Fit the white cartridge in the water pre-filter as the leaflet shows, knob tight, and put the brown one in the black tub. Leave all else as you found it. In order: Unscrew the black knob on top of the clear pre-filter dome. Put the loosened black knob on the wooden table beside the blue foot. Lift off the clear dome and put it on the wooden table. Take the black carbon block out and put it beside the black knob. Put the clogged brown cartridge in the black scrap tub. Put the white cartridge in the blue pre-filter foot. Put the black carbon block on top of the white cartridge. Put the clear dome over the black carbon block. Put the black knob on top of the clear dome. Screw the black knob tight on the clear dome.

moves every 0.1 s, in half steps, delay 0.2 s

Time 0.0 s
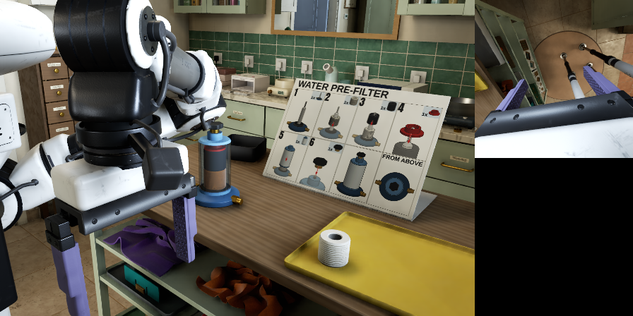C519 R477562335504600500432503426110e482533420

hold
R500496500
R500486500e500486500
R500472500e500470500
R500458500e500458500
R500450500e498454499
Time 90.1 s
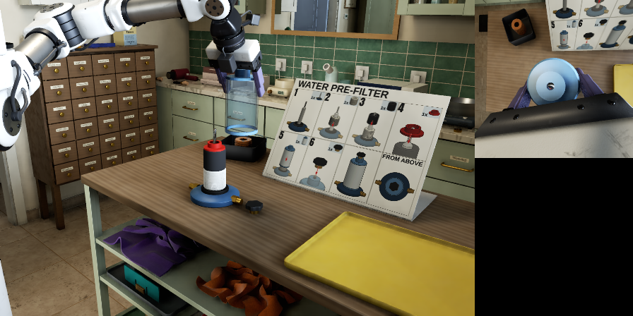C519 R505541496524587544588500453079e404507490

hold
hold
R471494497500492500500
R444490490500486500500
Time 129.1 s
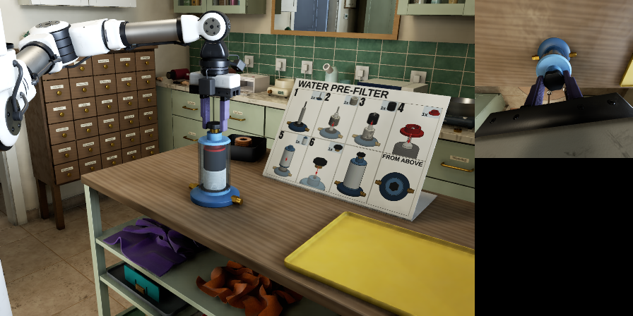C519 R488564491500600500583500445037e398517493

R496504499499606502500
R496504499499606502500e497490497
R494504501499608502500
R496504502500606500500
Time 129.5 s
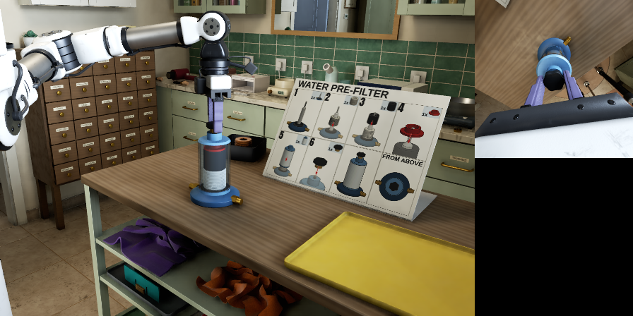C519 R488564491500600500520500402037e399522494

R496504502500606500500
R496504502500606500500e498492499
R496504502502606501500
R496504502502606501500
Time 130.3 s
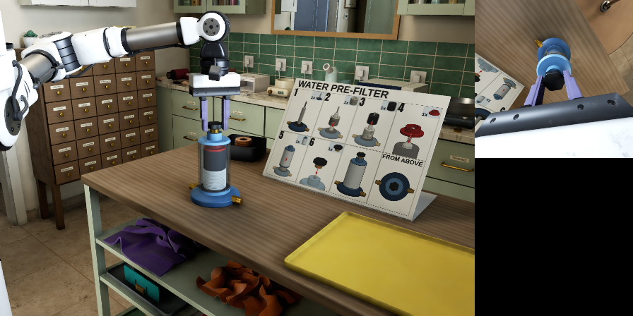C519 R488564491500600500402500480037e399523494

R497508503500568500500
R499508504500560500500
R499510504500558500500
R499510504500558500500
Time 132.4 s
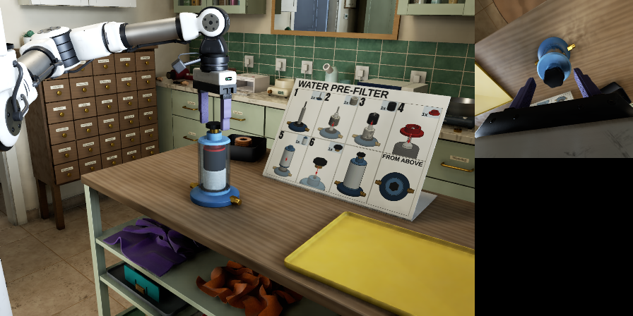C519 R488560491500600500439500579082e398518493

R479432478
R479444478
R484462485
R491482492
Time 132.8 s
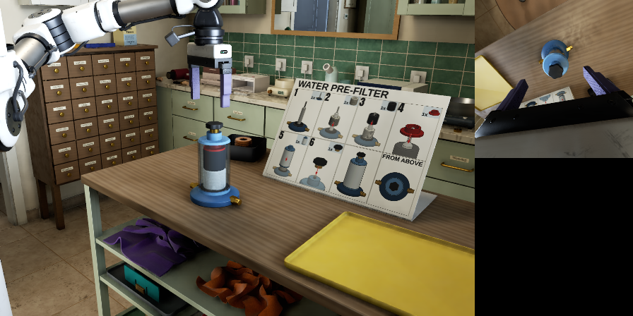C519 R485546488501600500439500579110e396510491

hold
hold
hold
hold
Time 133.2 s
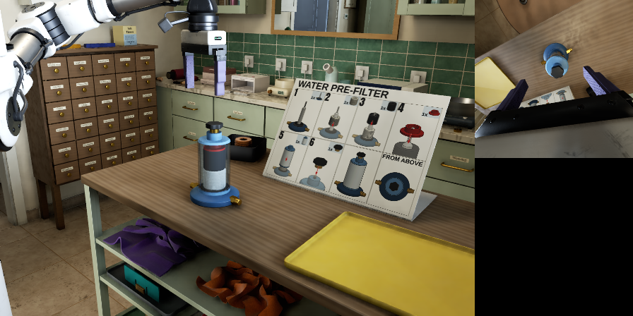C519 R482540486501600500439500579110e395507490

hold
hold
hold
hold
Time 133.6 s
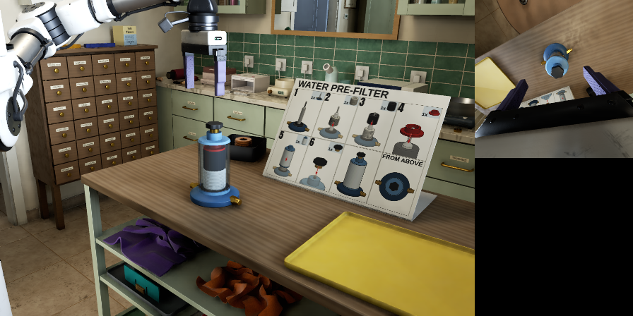C519 R482541486500600500439500579110e395507490

hold
hold
hold
hold
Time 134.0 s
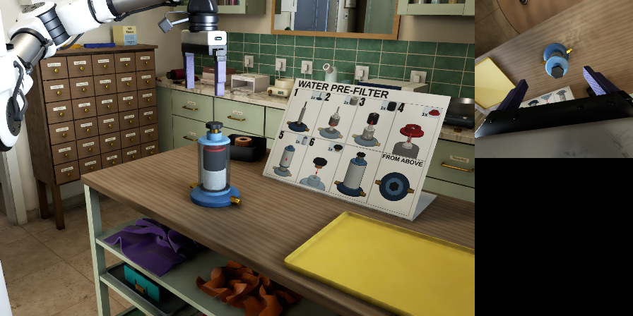C519 R482541486500600500439500579110e395507490

done
